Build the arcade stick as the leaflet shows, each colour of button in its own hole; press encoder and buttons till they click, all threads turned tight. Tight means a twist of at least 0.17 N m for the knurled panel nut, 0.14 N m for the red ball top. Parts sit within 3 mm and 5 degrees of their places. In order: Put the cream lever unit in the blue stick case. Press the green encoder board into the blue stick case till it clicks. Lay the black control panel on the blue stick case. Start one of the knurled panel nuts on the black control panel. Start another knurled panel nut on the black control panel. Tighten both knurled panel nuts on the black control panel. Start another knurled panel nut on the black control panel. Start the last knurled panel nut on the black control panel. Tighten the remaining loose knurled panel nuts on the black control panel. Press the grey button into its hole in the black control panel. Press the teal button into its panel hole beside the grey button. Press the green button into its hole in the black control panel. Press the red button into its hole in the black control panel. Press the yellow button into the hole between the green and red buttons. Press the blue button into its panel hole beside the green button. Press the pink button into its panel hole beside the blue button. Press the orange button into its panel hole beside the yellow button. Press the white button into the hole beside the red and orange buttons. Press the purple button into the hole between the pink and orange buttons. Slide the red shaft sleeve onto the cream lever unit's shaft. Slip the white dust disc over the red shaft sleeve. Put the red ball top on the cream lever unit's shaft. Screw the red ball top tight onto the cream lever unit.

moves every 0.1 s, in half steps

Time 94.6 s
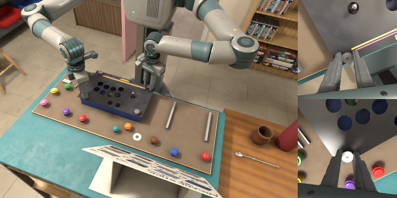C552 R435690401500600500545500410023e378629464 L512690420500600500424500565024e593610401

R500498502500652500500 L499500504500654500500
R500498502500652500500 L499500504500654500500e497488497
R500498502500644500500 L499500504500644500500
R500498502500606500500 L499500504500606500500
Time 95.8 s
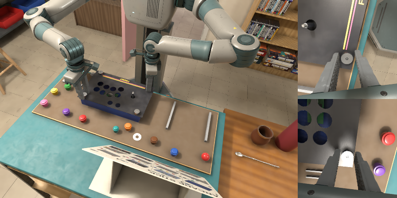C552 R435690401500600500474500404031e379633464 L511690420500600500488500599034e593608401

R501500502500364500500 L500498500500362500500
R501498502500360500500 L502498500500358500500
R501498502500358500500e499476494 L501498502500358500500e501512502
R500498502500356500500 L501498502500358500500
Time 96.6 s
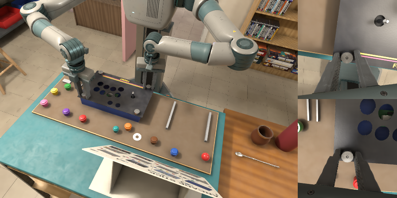C552 R435690401500600501596501472031e378627463 L512690420500600500401500489031e593612401

R500498502498356500500 L501498502500358500500
R501498502498356500500 L501498502500358500500
R501498502500358500500 L501498502500358500500e498512501
R501498502500358500500 L500498502500358500500
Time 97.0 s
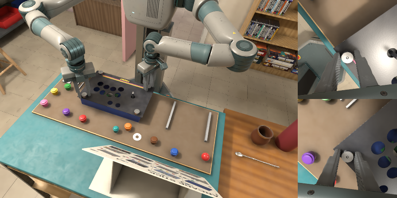C552 R435690401499600500587501549031e378625463 L512690420500600500437500422031e593614401

R500498502500356500500 L500498502500358500500
R500498502500356500500 L500498502500358500500
R500498502500356500500 L501498502498356500500e498516501
R501498502500356500500 L500498502498356500500
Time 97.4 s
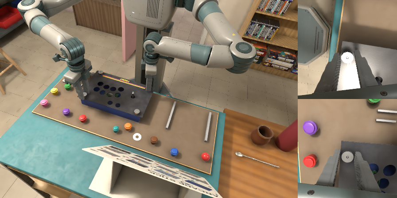C552 R435690401500600500536501593031e377623463 L512690420500600500500500400031e594617401

R500498502502356500500 L501498502500356500500e500508502
R500498502500356500500 L500498502500358500500
R500498502500358500500 L500498502500358500500
R501498502500358500500 L500498502500358500500
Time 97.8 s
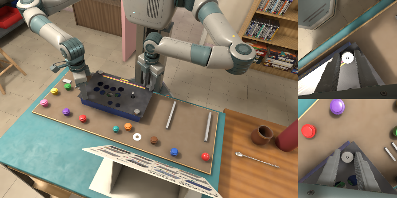C552 R435690401500600500451500587031e377621463 L512690420500600501577500437031e594618401

R501498502500358500500 L500498502500358500500
R501498502500356500500 L501498502500358500500e501512502
R501498502500356500500 L500498502500358500500
R500498502500356500500 L500498502500356498500
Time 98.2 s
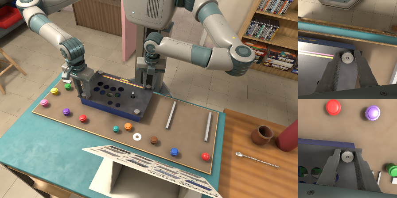C552 R435690401500600500404500527031e377620463 L512690420500600501600500510031e595621402

R500498502500370500493 L500498502500372498494
R500498502500444500500 L500498502500444498500
R500498502500530500484e503496497 L500500502498528500490e494496499
R500498502500598502500 L501500502498596500500
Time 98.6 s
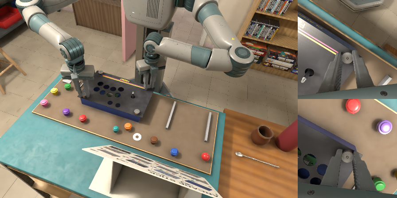C552 R435690401501600500400501502023e377619463 L512690420500600501594499535023e594622402

R500498502500630502500 L500498502500628502500
R500498502500640500500 L500498502500640500500
R500498502500642500500 L500498502500642500492e495484497
R500498502500644500490 L500498502500644500500
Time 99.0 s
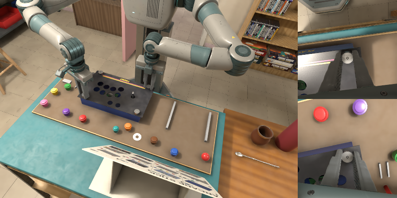C552 R435690401500600500422500562023e377620463 L512690420501600501596500471023e594620402

R500498502500644500500 L500498502500644500500
R500498502500644500500 L500498502500644502500e498486500
R500498502500644500500 L500498502500644502500
R500498502500644500500 L500498502500644500500
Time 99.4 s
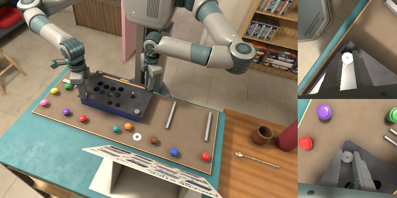C552 R435690401500600500499500600023e377621463 L512690420501600500537500407023e593617401

R500498502500646500500 L500498502500644500500e500486498
R500498502500646500500 L497498503502644500500
R500498502500646500500 L497498503502644500500
R500496502500644500500 L497498503502644500500e500486498
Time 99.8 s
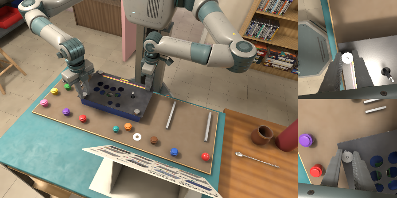C552 R435690401500600500571500570023e377624463 L512690420501600499461500408023e593615401

R500496502500644500500 L497498503502644500500
R500496502498644500500 L499498504502644500500
R500496502498644500500 L499498504500644500500e498486500
R500496502498646500500 L499498504500644500500
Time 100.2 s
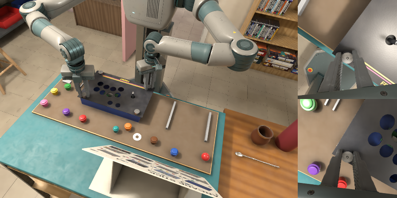C552 R435690401500600501600500500023e378626463 L512690420500600499407500462023e594613401

R500496502500646500500 L499498504500644500500
R500496502500646500500 L499498504500646500500
R500496502500640500500e505508497 L499498504500640500500e498488501
R500498502500604502490 L500498502500604500500
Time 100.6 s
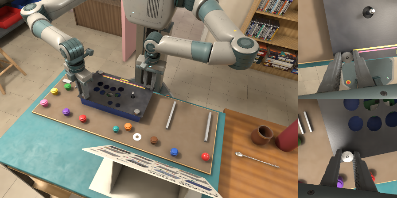C552 R435690401500600500572500431024e378628464 L512690420500600500407500537025e594611401

R500498502500562502500
L498498501500526500500
hold
hold
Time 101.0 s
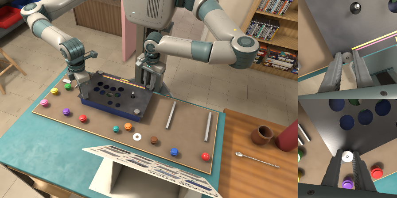C552 R435690401500600500558500419022e378628463 L512690420500600500415500553023e593610401

hold
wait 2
R501498502500538500500 L500498502500538500500
R501498502500572500500 L499498504500570500500
R501498502500572500500 L499498504500570500500
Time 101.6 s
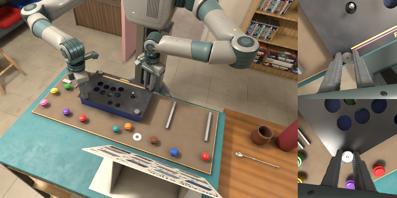C552 R435690401500600500552500415023e378629463 L512690420500600500420500560023e593610401

hold
hold
R500498502500510500500
hold
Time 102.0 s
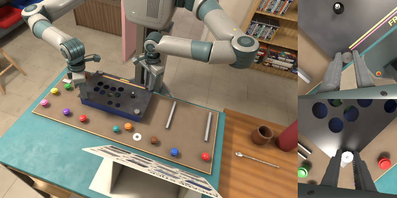C552 R435690401500600500529501404024e379630463 L512690420500600500437500578024e593610401

hold
hold
R500498502498502500510 L498498501500502500510
R500496502498502500508 L498496501500502500509
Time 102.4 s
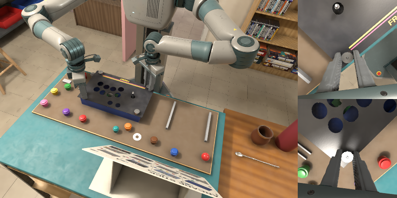C552 R435690401500600500528501404024e379630463 L512690420500600500437500578026e593610401

R500488502 L500490502
R500480502 L501482502
R500466502 L501470502
R501454506500496500500 L504460501
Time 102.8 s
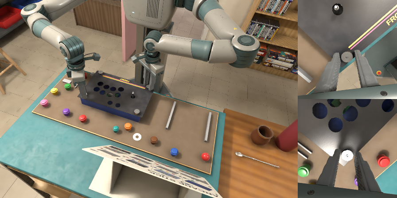C552 R435688401500600500527500404032e378629464 L511688420500600500438500579033e593609401

R500450518500482500500 L513462497
R500454535502464500500 L529470492e537478511
R501464558500434500500 L553484486e563488521
R499474580500408500500 L570494482e579492529
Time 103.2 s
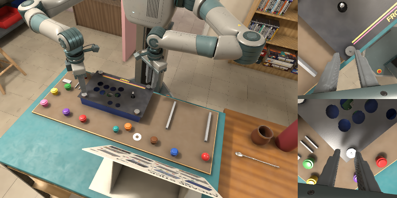C552 R435681405500600500542500409032e376625465 L515683419500600500438500579033e598605402

R500488597500390500500 L570500482
R500496605502380500500 L557500485
R499504609502376500500 L537502490500500500500
R498510611502374500500
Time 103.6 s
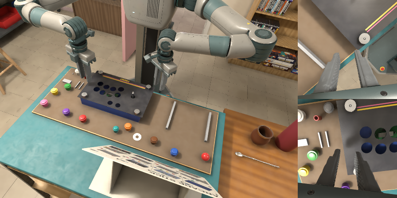C552 R435679420500600499588500452032e369624472 L525683416499600500438500579033e609605407

R499514609502374500500
R499516609502376500500
R498520602502382500500
R498526594502392500500
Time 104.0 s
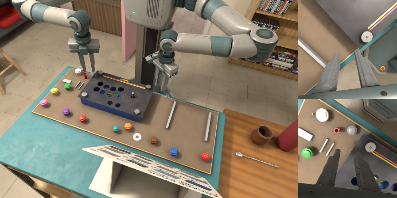C552 R435682437499600499598501518032e363625480 L526683416499600500438500579033e610605407

R499528572502416499500
R501528549502442499500 L500498502
R499520529
R501512515502486500500
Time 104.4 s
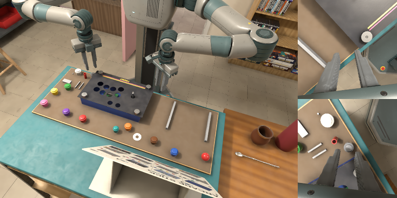C552 R435686446500600500584500554032e360627485 L526683416500600500438500579033e610605407

hold
hold
hold
hold
R501508502
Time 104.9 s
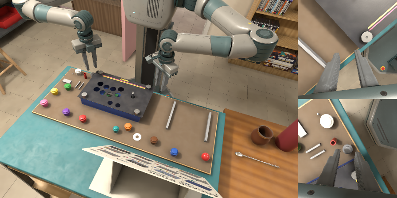C552 R435687447500600500583500556032e360628485 L526683416500600500438500579033e610605407

R501520502
R501536502e501516504
R501546502
R501546502
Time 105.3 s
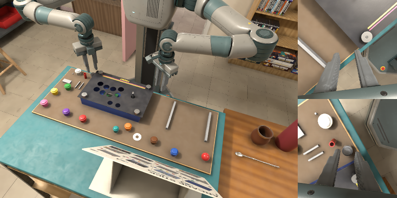C552 R435692447500600500583500555032e360630485 L526683416499600500438500579033e610605407

R501538504
R500526502
R500518502
hold
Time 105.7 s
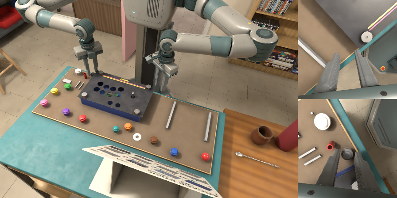C552 R435697447500600500583500555032e361633486 L526683416499600500438500579033e610605407

R500504502500500500468
hold
R501496502
hold
hold
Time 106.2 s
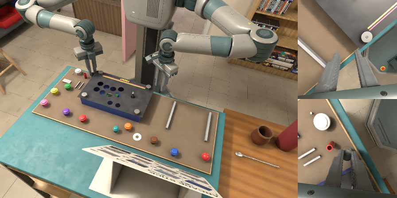C552 R435698447500600501583500555016e361633486 L526683416500600500438500579033e610605407

R500490502
R500478502
R500454502
R501432502
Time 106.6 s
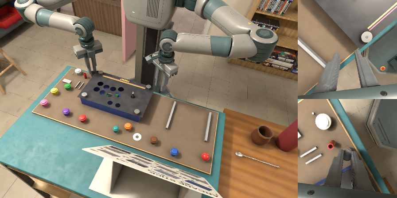C552 R435695447500600500583500555016e360632486 L526683416500600500438500579033e610605407

R502412500
R502406499
R510416486
R520434468
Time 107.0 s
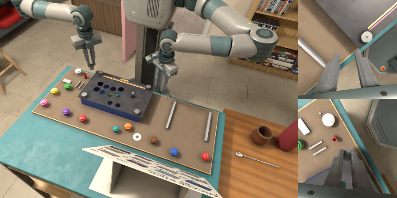C552 R436681446500600500583500555016e360624483 L526683416500600500438500579033e610605407

R539456439500498500500
R554470412e558478419
R565486392
R571494381498498500500
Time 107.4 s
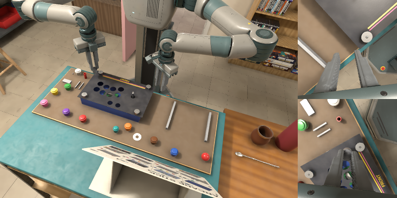C552 R442676434500600501583500556016e368620472 L526683416500600500438500579033e610605407

R574500378498496500500
R574504378
R574508378
R572512379
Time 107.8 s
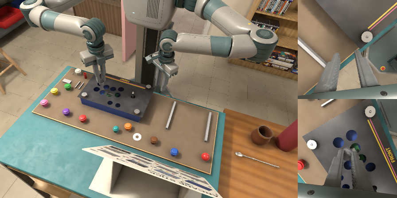C552 R456676412500600501582499557016e383620458 L526683416500600500438500579033e610605407

R569516383496498499500
R562518394496496501500
R549520417
R534518444
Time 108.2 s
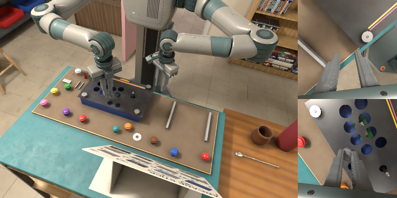C552 R465679396500600501581500559016e398620448 L526683415499600500438500579033e610605407

R517514471
hold
R500502498
hold
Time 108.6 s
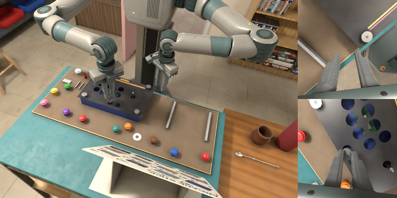C552 R467681393499600500581501559016e401621446 L526683416499600500438500579033e610605407

hold
R500506502
R499514504
R499520506
R499522504
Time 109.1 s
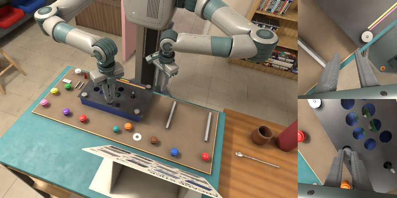C552 R467682393499600500581501559016e401622446 L526683416499600500438500579033e610605407

R497524503
R500528502
R500530502
R500532502500500498500
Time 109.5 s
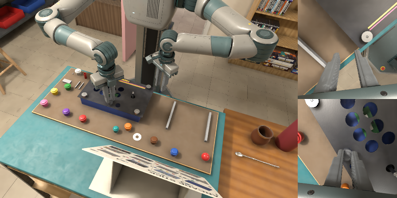C552 R467687393499600500581501559016e401625447 L526683416499600500438500579033e610605407

R499528504
R499522504
R500516502
hold
